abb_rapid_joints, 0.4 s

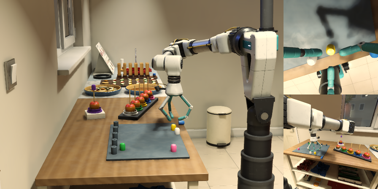R joints 78 51 -89 124 -103 87 33, 365 -138 841, 0 0 -100, -77 -64 0, 40, tips 0 -26 168, 23 13 168, -23 13 168. Torso joints 339. Base. Camera 571 1597 1379, -3 -98 -22, -100 3 -1
MoveAbsJ [78.3,51.4,-89.0,123.9,-103.4,86.7,32.8], vmax, fine, tool0;
g_MoveTo 39.8;
Set_thumb [0.0,-26.2,168.0];
Set_index [23.1,13.1,167.6];
Set_middle [-22.6,13.3,167.6];
Set_torso [339.5];
Set_base [0.0,0.0,0.0];

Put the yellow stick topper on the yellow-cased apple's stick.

MoveAbsJ [77.6,51.4,-89.5,123.5,-104.2,85.9,32.5], vmax, fine, tool0;
Set_index [23.0,13.0,167.7];
Set_middle [-22.5,13.4,167.5];
Set_base [0.1,0.0,0.0];
